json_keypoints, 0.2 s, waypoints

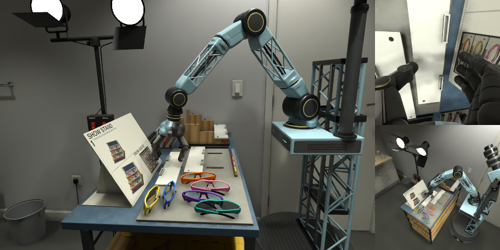R 723 231 75, 17 -4 -99, 99 -1 17, 84, tips 0 -55 176, 30 53 178, 0 53 178, -30 53 178. Base. Camera 527 1260 452, 10 -97 -22, -100 -9 -3
{"arm": {"points": [703.0, 235.7, 193.6, 671.5, 231.4, 66.7, 774.2, 230.2, 84.0], "thumb": [0.0, -54.8, 175.6], "index": [30.3, 52.7, 177.9], "middle": [0.0, 52.5, 177.9], "ring": [-30.3, 52.9, 177.9]}, "base": [0.0, 0.0, 0.000]}

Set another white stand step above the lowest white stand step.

{"arm": {"points": [701.8, 243.0, 209.4, 670.1, 238.7, 82.5, 773.3, 237.5, 99.8], "thumb": [0.0, -55.3, 175.6], "index": [30.3, 53.0, 177.9], "middle": [0.0, 52.9, 177.9], "ring": [-30.3, 53.3, 178.0]}}
